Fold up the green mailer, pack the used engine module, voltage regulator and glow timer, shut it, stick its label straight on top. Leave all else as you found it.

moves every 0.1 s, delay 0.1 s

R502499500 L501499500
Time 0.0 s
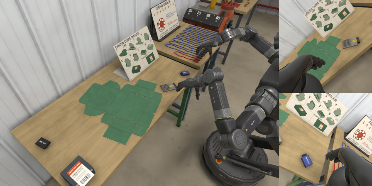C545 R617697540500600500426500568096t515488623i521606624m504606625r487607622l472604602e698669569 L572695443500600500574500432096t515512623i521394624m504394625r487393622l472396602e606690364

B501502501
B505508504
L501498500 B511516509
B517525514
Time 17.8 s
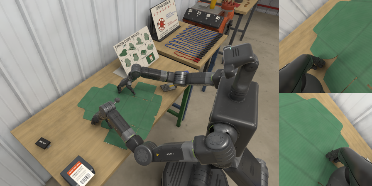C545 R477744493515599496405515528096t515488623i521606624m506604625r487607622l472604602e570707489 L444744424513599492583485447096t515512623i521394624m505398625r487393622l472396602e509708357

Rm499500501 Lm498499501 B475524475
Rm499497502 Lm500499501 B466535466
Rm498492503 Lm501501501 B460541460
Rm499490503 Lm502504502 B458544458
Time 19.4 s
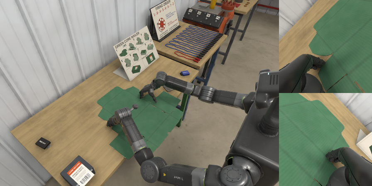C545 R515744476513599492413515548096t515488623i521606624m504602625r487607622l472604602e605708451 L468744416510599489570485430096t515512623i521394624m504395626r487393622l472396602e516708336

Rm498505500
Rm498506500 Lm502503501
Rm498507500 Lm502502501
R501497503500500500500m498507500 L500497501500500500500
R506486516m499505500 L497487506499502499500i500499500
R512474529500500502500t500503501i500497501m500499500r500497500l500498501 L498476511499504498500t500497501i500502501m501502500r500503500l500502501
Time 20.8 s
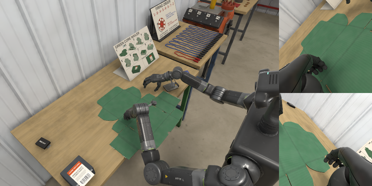C545 R519730491455589506411455501056t516515625i521584626m504587625r488587622l472590609e630717458 L497737424505600494555492417054t516485624i521417626m504414625r488413622l472412609e521716335

R504494508509481525500t499493500i500502500 L544500505503507502500t499507500i500498500m500501500
R502495507509481524500 L543501505502507502500
R502504506509482523500t500494500l499503499 L540508504502506501500
R500514505508484520500 L535517503502505501500
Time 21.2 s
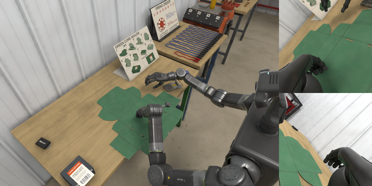C545 R520730495424565498438427470063t515508624i521586626m504586625r488587622l473587610e627721455 L516740427501600497546497411061t515491624i521415626m504415625r488414622l472412610e526721335

R499524500506490513500 L522524501502503501500
R497526496503496506500 L509525500501502500500
R498521495 L502518498503501502500
R498508497 L502510497505500506500e502507487
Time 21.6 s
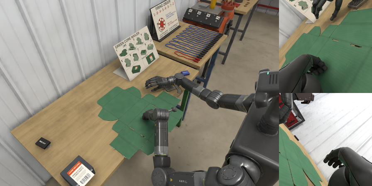C545 R518738494419558496447423464064t515508624i521586626m504586625r488587622l473588610e620720452 L520746428498600502544503410061t514491624i521416625m504415625r488414622l472412610e529726332

L502509496506500509500
L502510496506500510500t501500500i501498500m500499501
R500500500 L502510496507500510500
L501510496507500509500
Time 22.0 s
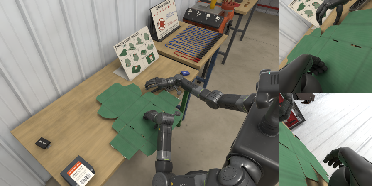C545 R518739494419559496446424464064t515508624i521586626m504586625r488587622l473588609e620719452 L521745428484598513543518411062t514492624i521415625m504415625r488414622l472412610e531729327

L500510497505500506500i501498500
Lt502500501
hold
Li499501500
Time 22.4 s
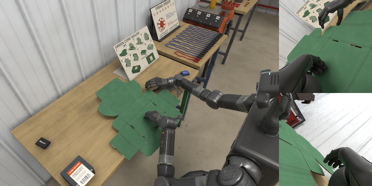C545 R518739494419559496446424464064t515508624i521586626m504586625r488587622l473588609e620719452 L521745428480597516542523412062t514492624i522414625m504415625r488414622l472412610e531731325

hold
R496500495 Lt503500500
R491499490
R488500486 Lm501498501
R487499486
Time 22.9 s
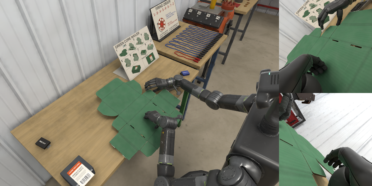C545 R516739492419559496446424464064t515508624i521586626m504586625r488587622l473588609e619721450 L521745428480597516542523412062t514492624i521415625m504415625r488414622l472412610e531730325

R491499489 L498511499497500497500
R496498494501499499500 L497511500494500493500
R499499497501499498500 L497511500492499491500t503500501
R499499497502499498500 L497512500491499490500m500498501
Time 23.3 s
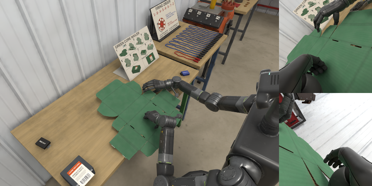C545 R514738488420560496446425463064t515507624i521586626m504586625r488587622l473588609e619722449 L520745428486598511543516411062t515492624i521415625m504415625r488414622l472412610e530729328

R498499497 L497512500491500490500
R498497497502499499500 L497512500491500490500
R497490492504497496500 L499512499493500493500t504500500i501500500
R495481486508493493500 Lm500497501
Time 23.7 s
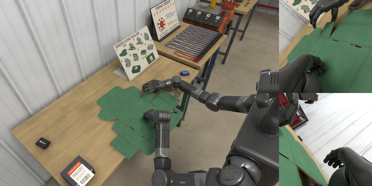C545 R513737486422563496444428459064t515507624i521586626m504586625r488587622l473588609e619722450 L520746428499600500544500410062t515492625i521415625m504416625r488414622l472412610e529725333

R492478480511491492500
R490481476512491492500 Lt502499500
R489488475513492492500 Lm500496501
R489492475513492492500 Lt501499500
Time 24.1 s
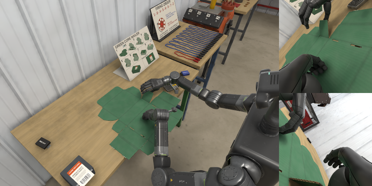C545 R510731477430571499443443441065t515506624i521586626m504586625r488587622l473588609e618718452 L520746428499600500544500410062t516492624i521415625m504415625r488414622l472412610e529725333

R487496474513492493500 Li501499501m500496502
R485501473514493493500t500502500
R483508472514493493500 L500511497498500498500
R482516471513494492500e486494496 Lt500499500
